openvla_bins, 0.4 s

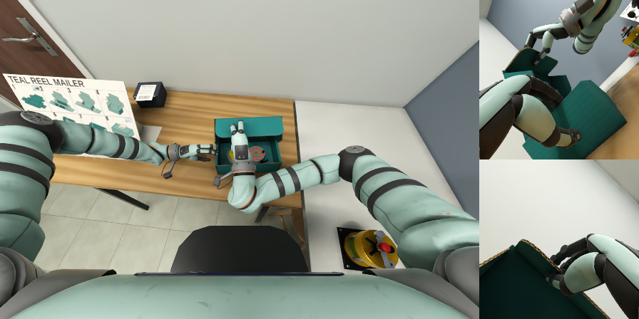R -8 -94 481, -5 -67 74, -1 -74 -67, 0, tips 14 33 103, 23 45 104, 4 46 104. L -106 -12 605, 78 22 58, -62 43 66, 44, tips 13 -11 104, 18 -67 105, 4 -67 105. Base. Head 0 53. Camera 581, 0 -50 -86

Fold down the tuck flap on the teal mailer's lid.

128 128 128 128 128 128 136 123 93 130 133 134 130 128 139 131 128 128 129 128 128 128 92 128 128 128 128 127 128 128 128 128 128 128 128 128 128
